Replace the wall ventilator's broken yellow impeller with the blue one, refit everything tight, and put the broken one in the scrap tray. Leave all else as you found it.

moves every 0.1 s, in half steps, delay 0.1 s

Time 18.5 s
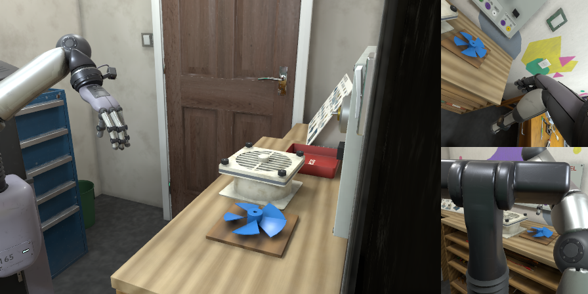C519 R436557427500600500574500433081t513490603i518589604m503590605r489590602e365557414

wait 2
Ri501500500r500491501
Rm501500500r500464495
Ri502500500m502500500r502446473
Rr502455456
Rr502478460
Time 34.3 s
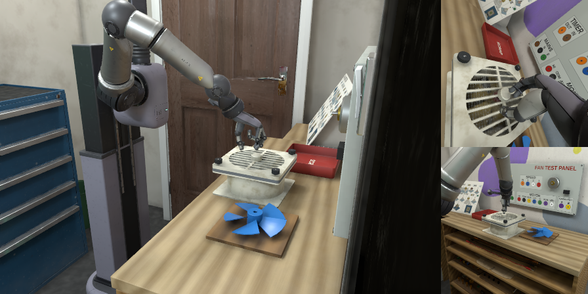C519 R511580488500600500596500529031t513518604i520562606m505561605r492534551e426498474

R394482471499446502500r500500504
R405500476499448502500m500501501r500500503
R435516486499464502500
R468524495
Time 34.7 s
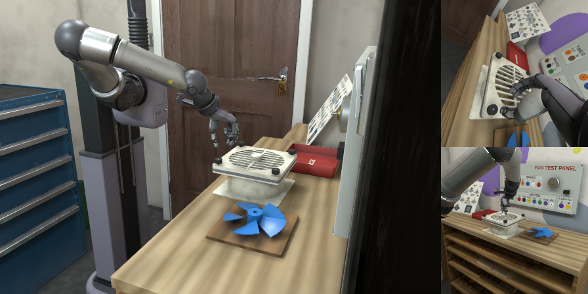C519 R494579483501600500583500556032t513517604i520561606m505562605r492534555e406510463

R492522500499494502500
R499516502
hold
hold
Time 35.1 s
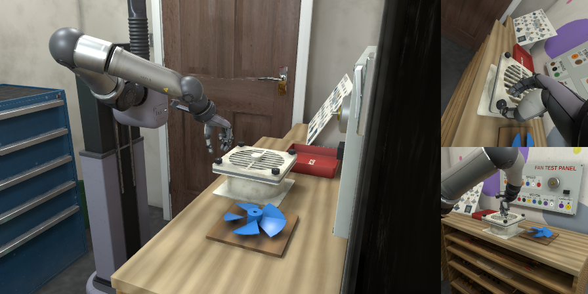C519 R493582483500600500581500558032t513517604i520561606m505562606r492534555e406512462

hold
hold
Re496514493
R501500502e491536481
Re485556473
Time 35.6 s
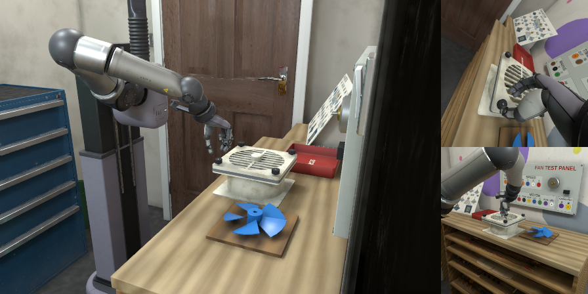C519 R493582483500600500581500558032t513517604i520561606m505562606r492534555e406514460

Re485566471
Re487570472
Re488566476
Re491562481
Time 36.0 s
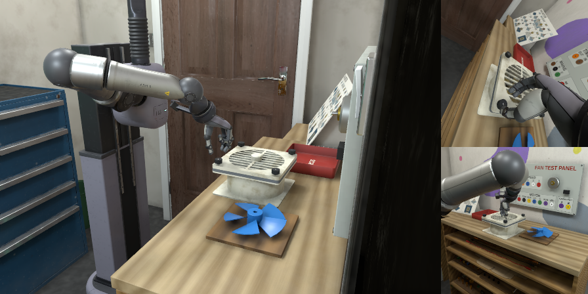C519 R493582483500600500581500558032t513517604i520561606m505562606r492534555e404526455

Re496550486
hold
hold
hold
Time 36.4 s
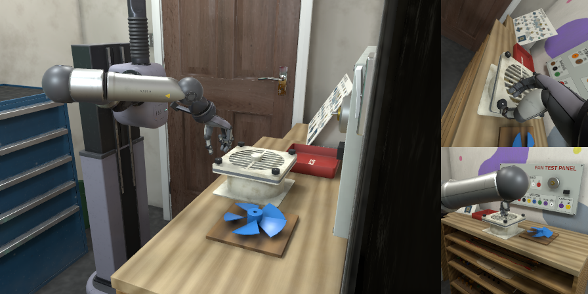C519 R493582483500600500581500558032t513517604i520561606m505562606r492534555e403532454

hold
R501498502501518498500
R501498502501540498500
R499498502500566500500
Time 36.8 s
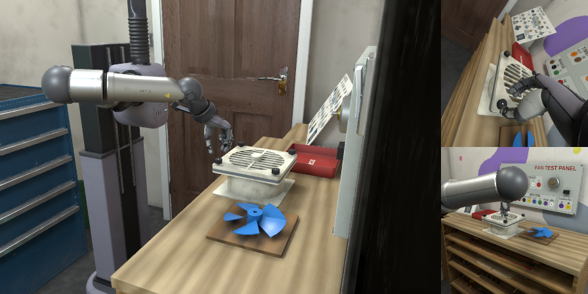C519 R493582483500600500587500550032t513517604i520561606m505562606r492534555e402533454

R499498502500582500500e481510501
R499498502500592500500
R501498502501598498500e510484503
R503498503501604498500
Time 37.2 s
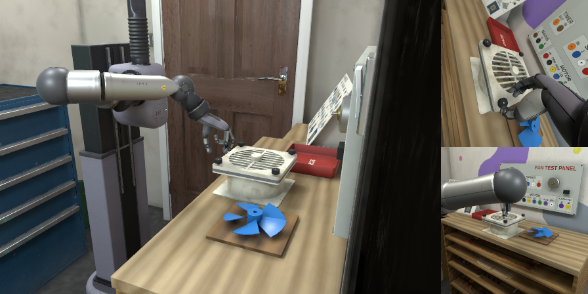C519 R492583483499600500600501498032t513517604i520561606m505562606r492534555e400532454

R503498503501608498500
R504498501501612498500e579418522
R502498501500614500500
R501498502500616500500
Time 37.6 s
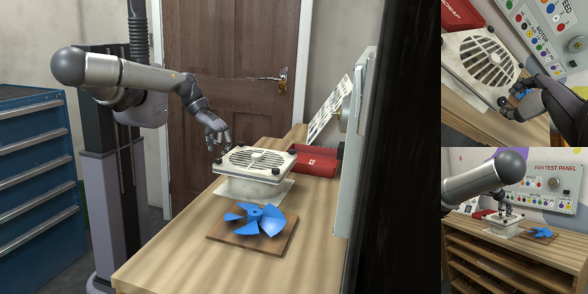C519 R492582483499600500577501436032t513517604i520561606m505562606r492534555e413519458

R501498502501616498500
R501498502499616498500
R501498502498616499500
R501498502500616500500
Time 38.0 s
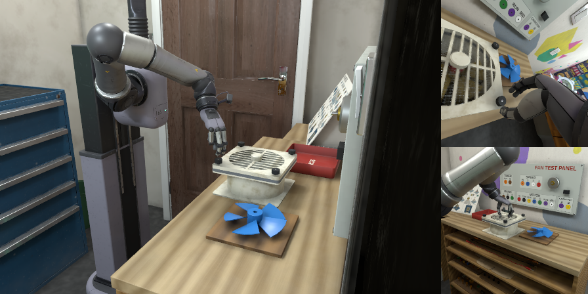C519 R493582482500600500515500401032t513517604i520561606m505562606r492534555e432508467

R501498502500608500500
R499498502500574500500e545500523
R499500502500536500500
hold
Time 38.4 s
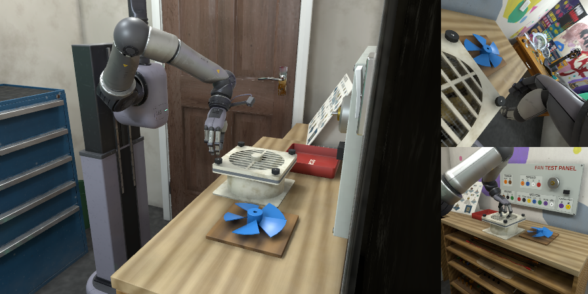C519 R493582483500600500465500406032t513517604i520561606m505562606r492534555e441507472

R499498502
hold
R501500502
R500512500
R501524498
